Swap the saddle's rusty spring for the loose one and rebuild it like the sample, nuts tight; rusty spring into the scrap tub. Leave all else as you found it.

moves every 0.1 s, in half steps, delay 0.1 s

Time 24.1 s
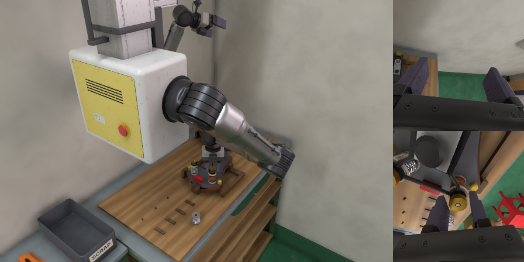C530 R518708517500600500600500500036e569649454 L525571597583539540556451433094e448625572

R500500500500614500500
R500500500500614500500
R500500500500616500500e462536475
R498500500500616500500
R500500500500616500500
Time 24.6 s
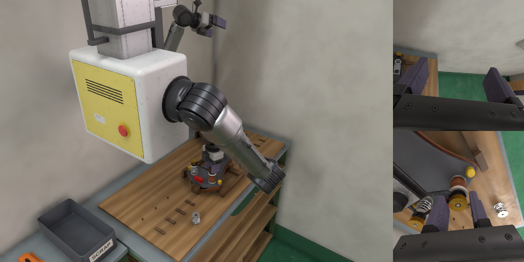C530 R518708517499600500542500409036e560659447 L525571597583539540556451433094e448625572

R500502500500608500500
R500502500500570498500
R500500500500528498500
hold
R500500500500498500480
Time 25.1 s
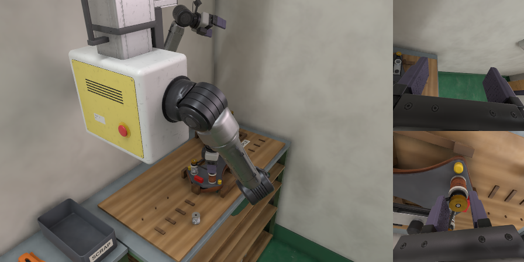C530 R518708517500600500481500402036e550666442 L525571597583539540556451433094e448625572

hold
hold
hold
hold
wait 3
R500500500500454500500e528482513
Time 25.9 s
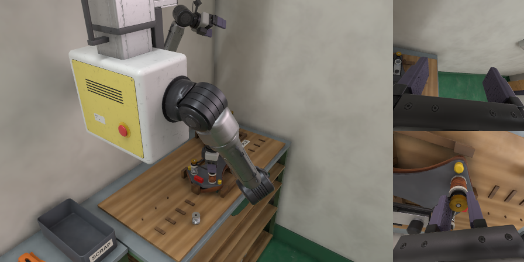C530 R518708517500600500482500402029e551666442 L525571597583539540556451433094e448625572

R500500500500410500500
R500500500500386500500
R500500500500384500500
R500500500500384500500e545456531
R500500500500384500500
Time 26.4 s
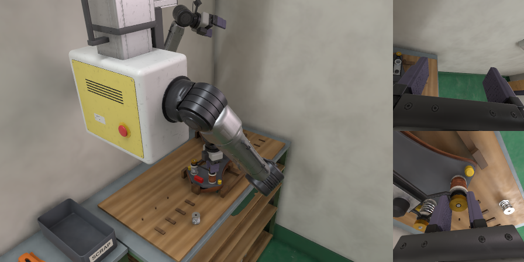C530 R518708517500600500551500414029e560659447 L525571597583539540556451433094e448625572

R500500498500384500500
R500500498500384500500
R500500498500384500500
R500500498500384500500e529456534
R500500498500384500500
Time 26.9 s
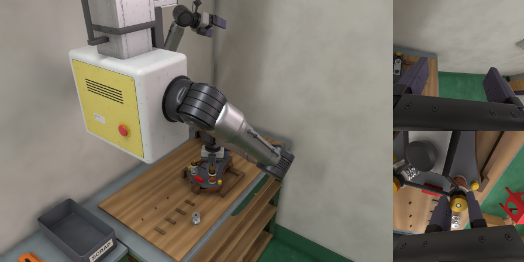C530 R518708517500600500599500489029e569649454 L525571597583539540556451433094e448625572

R500500498500384500500
R500500498500384500500
R500500498500384500500
R500500498500384500500
R500500498500384500500e514454537
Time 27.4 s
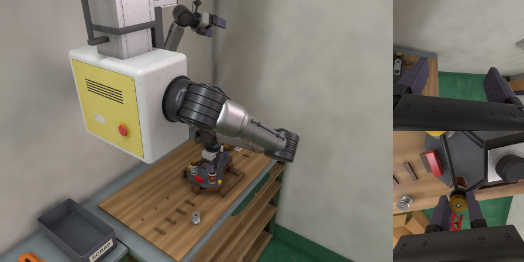C530 R518708517500600500552500585029e574638462 L525571597583539540556451433094e448625572

R500500498500384500500
R502500500500384500500
R502500500500384500500
R502500500500384500500
R500500500502384500500
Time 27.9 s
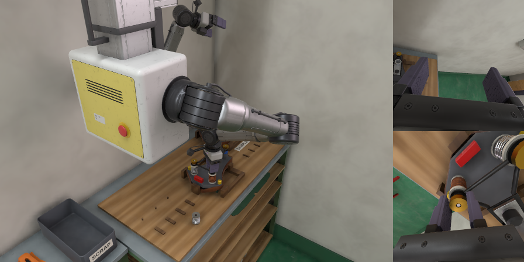C530 R518708517499600500463500593029e577628471 L525571597583539540556451433094e448625572

R500500500502384500500
R500500500502384500500e495454538
R500500500502384500500
R500500500502384500500
R500500500500384500500
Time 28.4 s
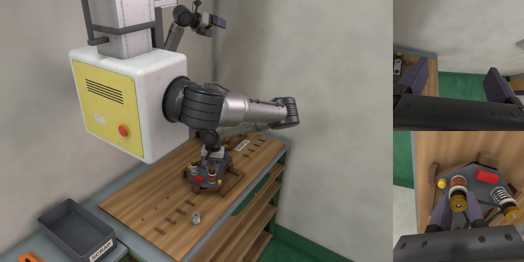C530 R518707517500600500400500507029e576617480 L525571597583539540556451433094e448625572

R500500500500384500500
R500500500500390500510
R500500500500428500507
hold
hold
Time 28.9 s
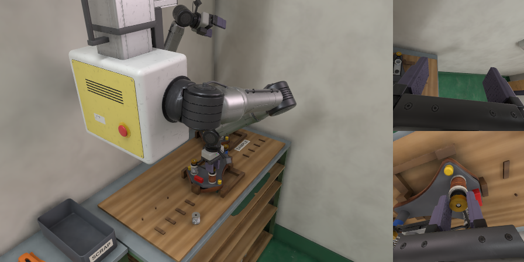C530 R518707517500600500434500425029e572607488 L525571597583539540556451433094e448626572

R500500500500500500500
hold
R498500502500508500500
R498500500500546500500
R498500500500588500500
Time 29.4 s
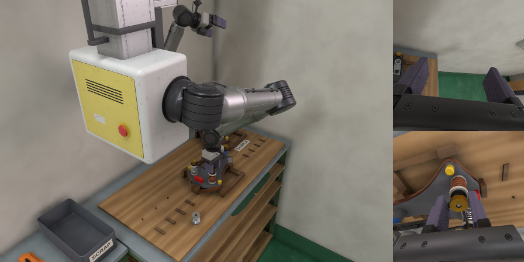C530 R518707517500600500434500425036e572607488 L525571597583539540556451433094e448625572

R500500498500610500500
R500500500500616500500
R500500500500616500500
R500500500500616500500
R500500500500616500500
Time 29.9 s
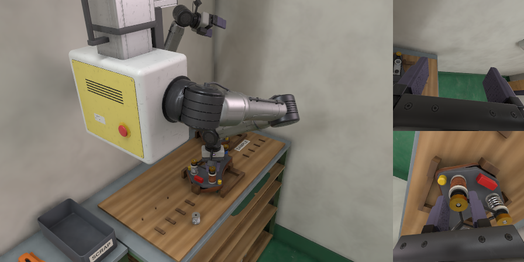C530 R518707517500600500400500506036e576617480 L525571597583539540556451433094e448625572

R500500500500616500500e501538470
R500502500500616500500
R500502502500616500500
R500502500500616500500
R500500500500616500500
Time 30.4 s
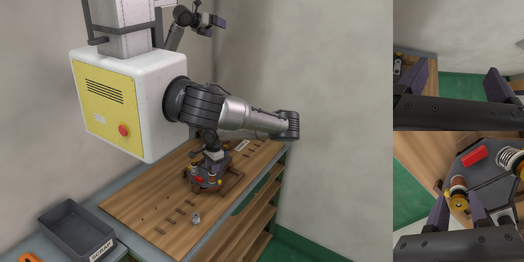C530 R518707517499600500445500583036e577628471 L525571597583539540556451433094e448625572

R500500500498616500500
R500500500498614500500e490536474
R498500500500614498500
R500500500500616498500
R500500500500616500500
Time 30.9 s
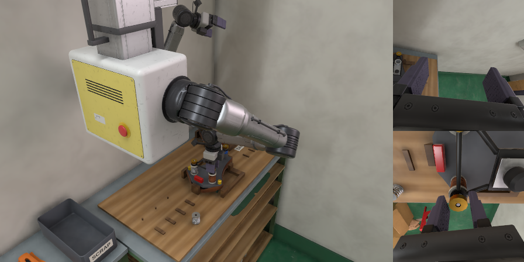C530 R518707517500600500551500586036e574638463 L525571597583539540556451433094e448626572

R500500500500616500500
R500500500500616500500e479538470
R500502500500616500500
R500500500500616500500
R500500500500616500500
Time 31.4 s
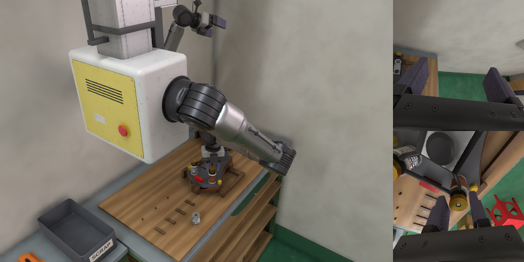C530 R518707517500600500600500500036e569648455 L525571597583539540556451433094e448625572

R498500500500616500500e468538474
R500502500500614500500
R500500500500614500500
R498500500500616500500
R498500500500616498500e454536475
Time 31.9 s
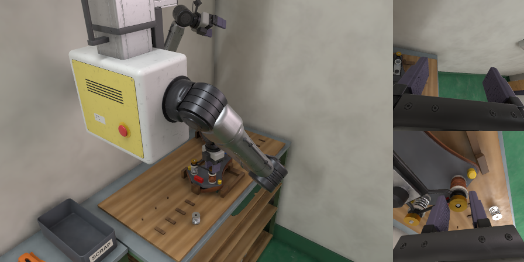C530 R518707517499600500552500414036e560659447 L525571597583539540556451433094e448625572

R500500500500608498500
R502500500500570500500
hold
R500500500500504500500
R500500502500500500480
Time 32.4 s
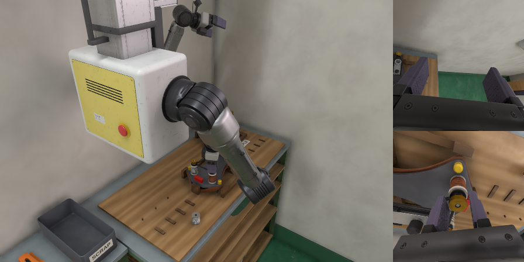C530 R518707517499600500482500402036e551666442 L525571597583539540556451433094e448625572

hold
hold
hold
hold
hold
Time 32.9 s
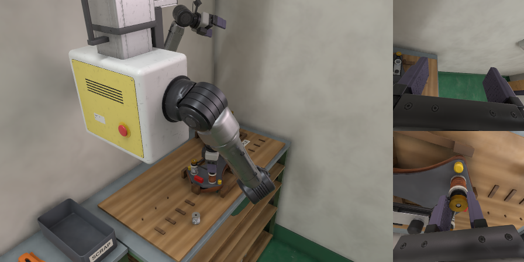C530 R518707517499600500482500402028e551666442 L525571597583539540556451433094e448625572

hold
hold
R500500500500454500500
R500500500500408500500e545468522
R500500500500386500500
R500500500500384500500
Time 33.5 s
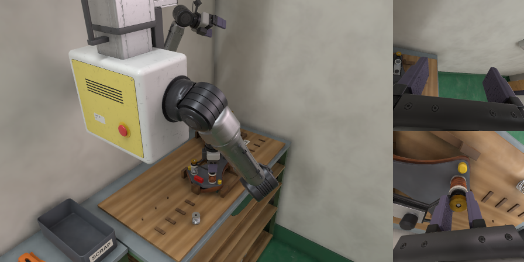C530 R518707517499600500512500401027e555663445 L525571597583539540556451433094e448625572

R500500500500384500500
R500500500500384500500e543458530
R500500500502384500500
R500500498502384500500
R500500498500384500500
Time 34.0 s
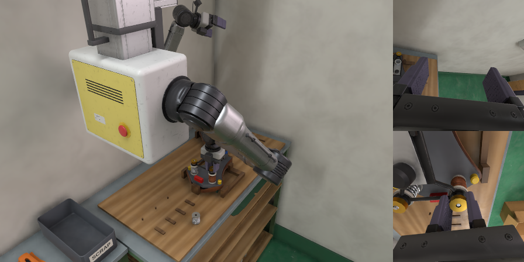C530 R518707517500600500591500459027e566652452 L525571597583539540556451433094e448626572

R500500498500384500500e527456531
R500500498500384500500
R500500498500384500500
R500500498500384500500
R500500498500384500500
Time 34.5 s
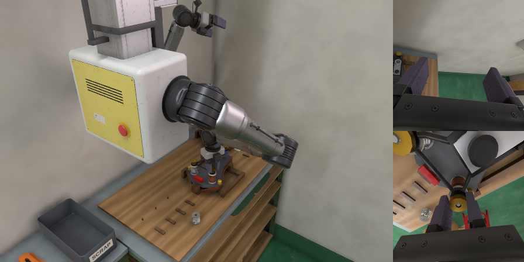C530 R518707517500600500582500557027e573642460 L525571597583539540556451433094e448625572

R500500498500384500500e516456535
R500500498500384500500
R500500500500384500500
R500500500500384500500
R500500500500384500500
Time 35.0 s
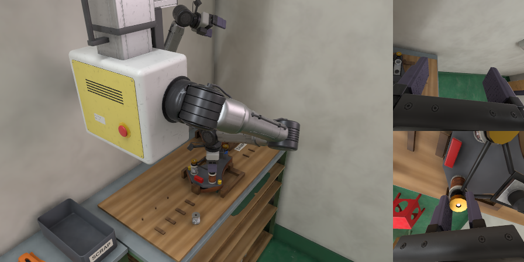C530 R518707517500600500493500600027e576631468 L525571597583539540556451433094e448626572

R500500500500384500500
R500500500500384500500e500454536
R500500500500384500500
R500500500500384500500
R500500500500384500500
